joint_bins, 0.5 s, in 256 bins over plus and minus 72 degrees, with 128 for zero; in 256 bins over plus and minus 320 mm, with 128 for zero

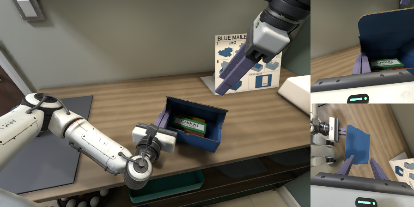R joints 117 22 -100 76 119 -80 -32, 534 -40 251, 11 28 -95, 99 -10 9, 65. L joints 66 35 -109 126 -26 -96 106, 519 116 92, 99 0 -14, 1 -100 3, 2. Torso joints 357. Base. Head 20 42. Camera 149 29 473, 70 26 -67, 34 -94 0

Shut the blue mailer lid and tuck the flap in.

125 117 127 117 130 124 121 129 128 128 128 128 128 128 128 0 128 128 128 128 128 128
